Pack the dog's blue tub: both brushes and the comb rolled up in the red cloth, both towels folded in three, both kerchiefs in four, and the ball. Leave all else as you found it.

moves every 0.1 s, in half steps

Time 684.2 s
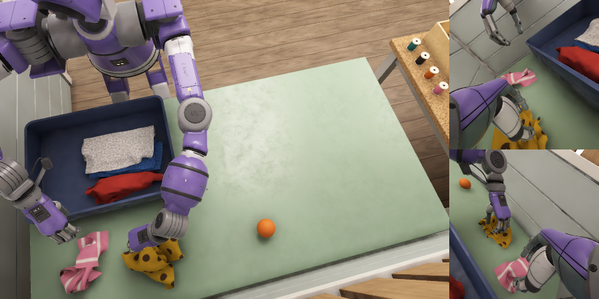C569 R393717282500600500557500418042t515518624i521575625m504575625r488576622e316661342 L443745273500600500596500526033t515478625i521431626m504430625r488429622e483684347

L502506499t500497500m500504500r500504500
L500508500i500502500m500501500
L500508500t501492498i500506499m500504499
L500506500t500499500i500501500m500501500
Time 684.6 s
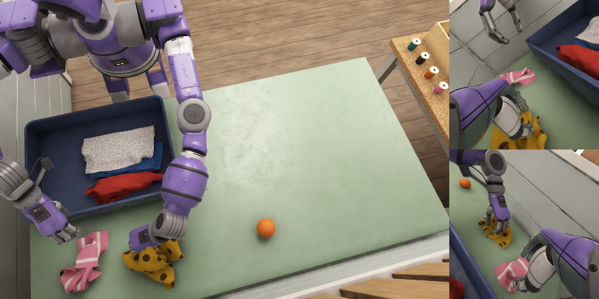C569 R393717282500600500557500418042t515518624i521575625m504575625r488576622e316661342 L443746273500600500596500526023t515472624i521435625m504433625r488432622e482685347

L500506500i500499500
L500508500t499502501
L500508500t500501500m500499500
L500506500i500499500
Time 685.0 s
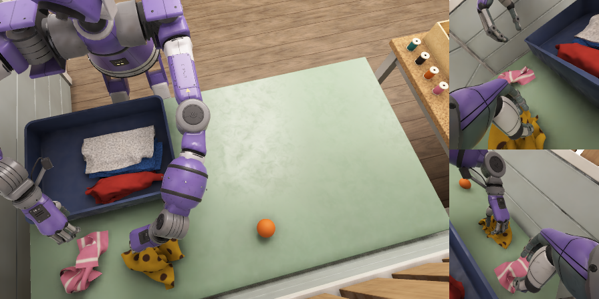C569 R393717282500600500557500418042t515518624i521575625m504575625r488576622e316661342 L443748273500600500596500526027t515474624i521433625m504432625r488432622e482686347

L500506500
L500506500
L500506500
L500506500
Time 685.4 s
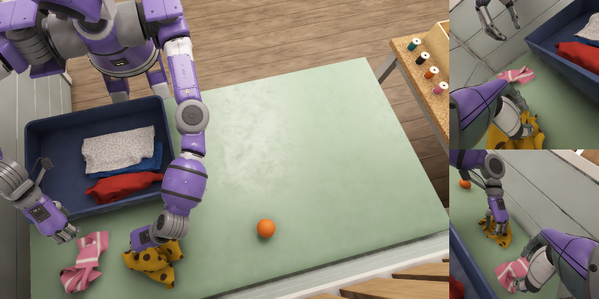C569 R393717282500600500557500418042t515518624i521575625m504575625r488576622e316661342 L443749273500600500596500526027t515474624i521432625m504432625r488432622e481687347

L500508500
L500508500
L500506500
L499506498
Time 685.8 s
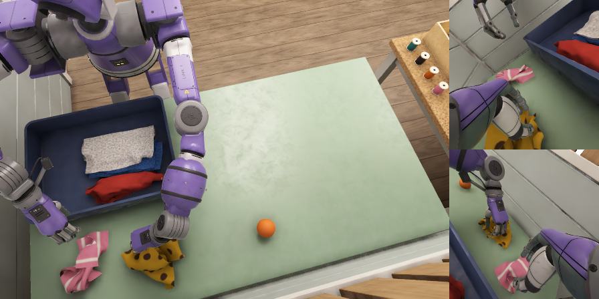C569 R393717282500600500557500418042t515518624i521575625m504575625r488576622e316661342 L443750273500600500596500526027t515474624i521432625m504432625r488432622e480687347

hold
L500502500
hold
hold
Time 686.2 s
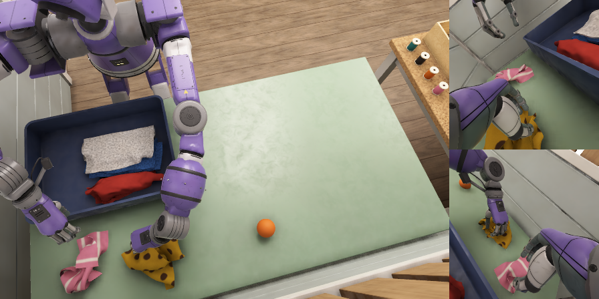C569 R393717282500600500557500418042t515518624i521575625m504575625r488576622e316661342 L443751273500600500596500526028t515474624i521432625m504432625r488432622e479688346

L501508502
L501518502
L503520501
L503518501
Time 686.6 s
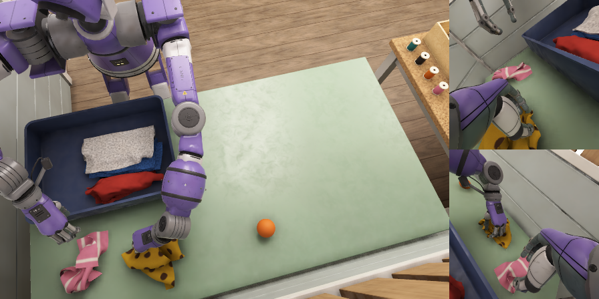C569 R393717282500600500557500418042t515518624i521575625m504575625r488576622e316661342 L443754273500600500596500526028t515474624i521432625m504432625r488432622e478689347

L501518502
L501520502
hold
L501508502
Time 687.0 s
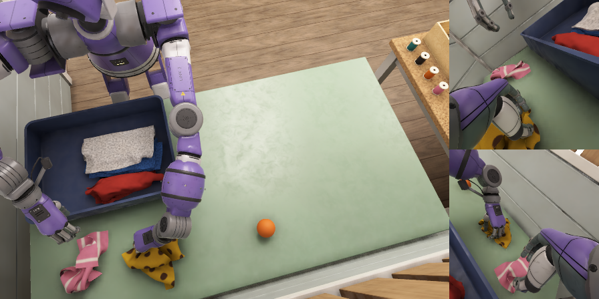C569 R393717282500600500557500418042t515518624i521575625m504575625r488576622e316661342 L443756273500600499596501526028t515475624i521432625m504433624r488432622e476690347

Lr500499500
Lt500499500m500499501
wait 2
Lt500495500i500505500m500503501r500505500
hold
Li500505500m500504501r500505500
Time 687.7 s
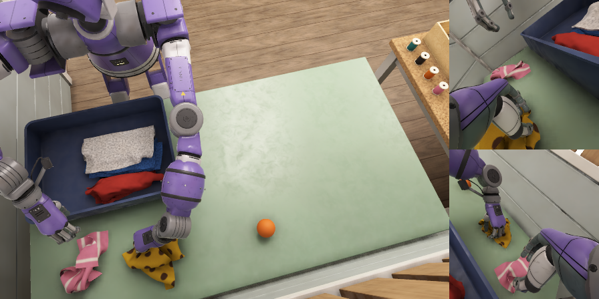C569 R393717282500600500557500418042t515518624i521575625m504575625r488576622e316661342 L443756273500600499596501526022t515472624i521436625m504435625r488435622e476690347

Lt500496500i500505500m500504501r500505500
Lt500496500i500505500m500504500r500505500
Lt500496500i500505500m500504500r500505500
Lt500495500i500506500m500504501r500506500
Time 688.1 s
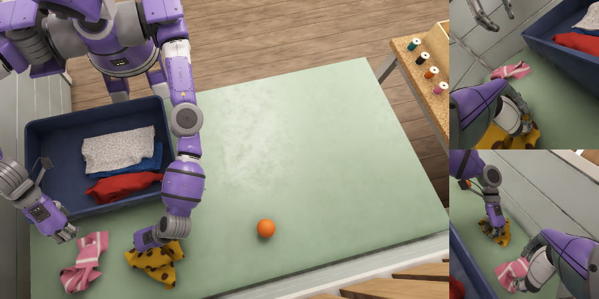C569 R393717282500600500557500418042t515518624i521575625m504575625r488576622e316661342 L443756273500600499596501526013t515469624i521442626m504440625r488441622e476690347

Lt500495500i500506500m500504501r500506500
Lt500495500i500506500m500504501r500506500
Lt500494499i500506499m500504500r500506500
Lt500494499i500506498m500505500r500506500
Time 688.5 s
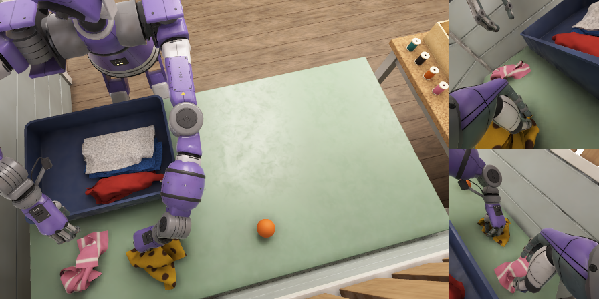C569 R393717282500600500557500418042t515518624i521575625m504575625r488576622e316661342 L443756273500600499596500526003t515465625i521448626m504446625r488448622e476690347

Lm500505500r500505499
Lt500499499m500504500
Lm500504501
Lt501492498i499502499m500500499
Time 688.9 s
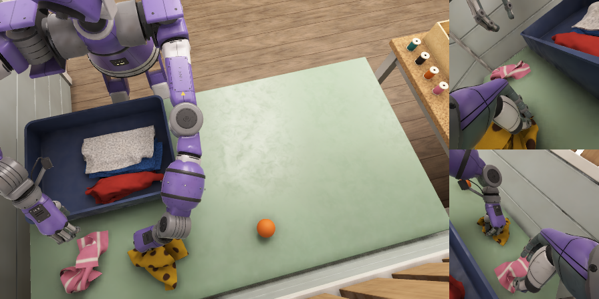C569 R393717282500600500557500418042t515518624i521575625m504575625r488576622e316661342 L443756273500600499597500526000t515464624i522451625m504452625r488453621e476690347

Lt502480494i498508497m500502498
Lt504470487i498514493m501505496
Lt504468485i498516492
Li499516492m501507496
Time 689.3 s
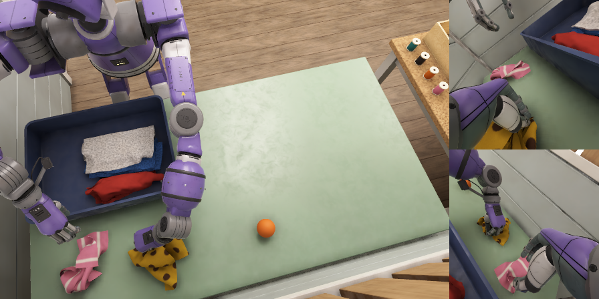C569 R393717282500600500557500418042t515518624i521575625m504575625r488576622e316661342 L443757273500600499596500526000t513460624i522453624m505450624r488453621e476690347

Lm500508497
hold
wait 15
L501494502
L502484503
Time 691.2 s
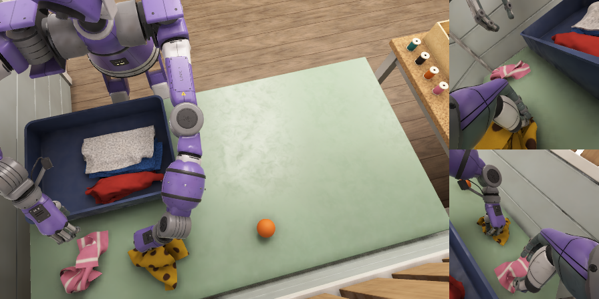C569 R393717282500600500557500418042t515518624i521575625m504575625r488576622e316661342 L443756274500600500596500526000t513457623i520455623m504449625r488453621e477690347

L501476504
L501472504
L501474504m501511494e522480500
L501474504t507478489e522482500
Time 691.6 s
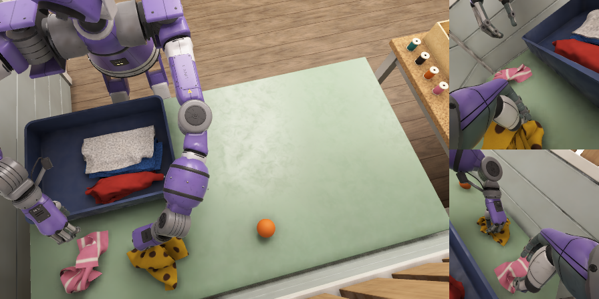C569 R393717282500600500557500418042t515518624i521575625m504575625r488576622e316661342 L443751274500600500596500526000t511453621i520455623m503448626r488453621e483688347

L499474506e520486501
L501476504e518488502
L499484503
hold
